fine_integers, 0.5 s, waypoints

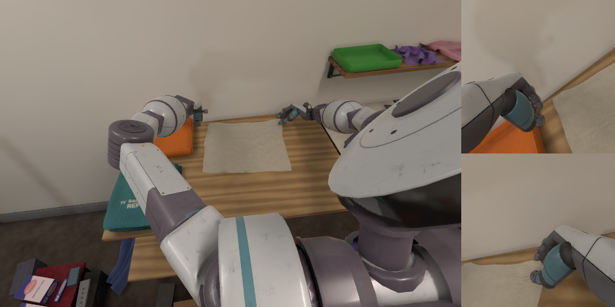R 1058 -115 810, 11 77 -62, 99 -14 0, 28, tips 21 34 153, 30 82 155, 5 82 154. L 1027 349 882, 18 -3 -98, -98 11 -18, 12, tips 21 -41 153, 30 -74 154, 6 -74 154. Base. Camera -30 212 1660, 71 -1 -71, -8 -99 -6
105766,-11478,80981,-18199,-15789,-8788,2775,2141,3387,15348,2967,8199,15487,538,8206,15414,102657,34946,88232,-20067,22531,-2094,1235,2138,-4135,15336,2996,-7435,15449,591,-7386,15408,0,0,0

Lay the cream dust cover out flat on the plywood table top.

106101,-13497,81253,-18192,-15784,-8789,2671,2138,3412,15350,2971,8180,15489,528,8203,15405,102651,34932,88250,-20067,22530,-2092,1301,2152,-4089,15337,2994,-7452,15454,592,-7403,15417,1,-10,-1
